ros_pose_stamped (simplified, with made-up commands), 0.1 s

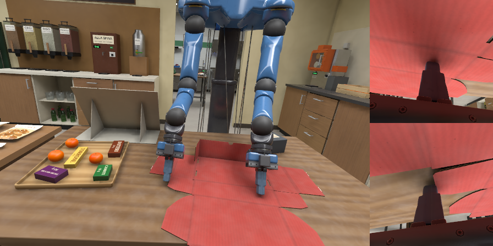R 693 -244 23, 53 -3 -85, 5 100 -1, 0. L 704 77 21, 53 -2 -85, 4 100 0, 0. Base. Camera 1261 -147 424, -95 -7 -32, -10 99 6
right_pose: {position: {x: 0.6927, y: -0.2440, z: 0.0225}, orientation: {x: 0.023, y: 0.961, z: -0.011, w: 0.277}}
right_gripper: {position: 0.0000}
left_pose: {position: {x: 0.7039, y: 0.0768, z: 0.0205}, orientation: {x: 0.019, y: 0.961, z: -0.003, w: 0.277}}
left_gripper: {position: 0.0000}
base: {forward: 0.0000, left: 0.0000, turn_left: 0.000}

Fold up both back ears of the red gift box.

right_pose: {position: {x: 0.6935, y: -0.2387, z: 0.0304}, orientation: {x: 0.022, y: 0.961, z: -0.006, w: 0.277}}
right_gripper: {position: 0.0001}
left_pose: {position: {x: 0.7032, y: 0.0758, z: 0.0152}, orientation: {x: 0.019, y: 0.961, z: -0.006, w: 0.274}}
left_gripper: {position: 0.0001}
